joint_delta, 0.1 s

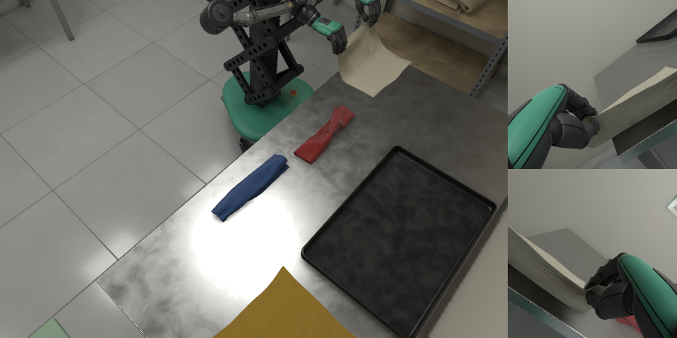R joints 41 57 -78 132 -22 -68 87, 439 -106 98, 50 5 -86, 86 10 51, 0, tips 15 48 121, 20 58 126, 4 55 125, -13 51 122, -28 52 109. L joints 14 47 -51 133 -24 -63 70, 436 97 102, 50 -7 -87, -86 7 -50, 0, tips 16 -48 121, 21 -57 126, 4 -54 125, -13 -50 121, -28 -52 109. Torso joints 291. Base. Camera 1025 -1214 1042, -39 42 -82, 73 68 0

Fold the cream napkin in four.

R540501507524582473463501t504516492i500483493m500495497r500500500l500500500 L529506517526587463454500t503482491i499517493m501505497r500500500l500500500 B500500500
